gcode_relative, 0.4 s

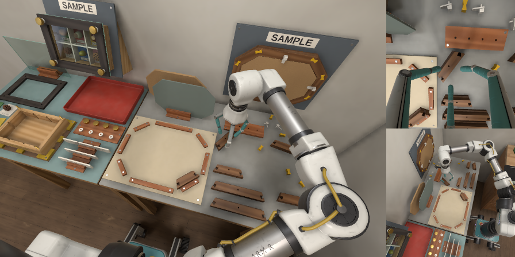R 610 -281 908, 0 0 -100, -45 -89 0, 58, tips 0 -36 199, 30 18 199, -31 18 199. Base. Camera 186 -238 1583, 53 13 -84, 25 -97 1

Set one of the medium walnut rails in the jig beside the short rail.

G91 G1 X1.8 Y-1.4 Z-5.5 A0.0 B-0.1 C-1.6 S58.3
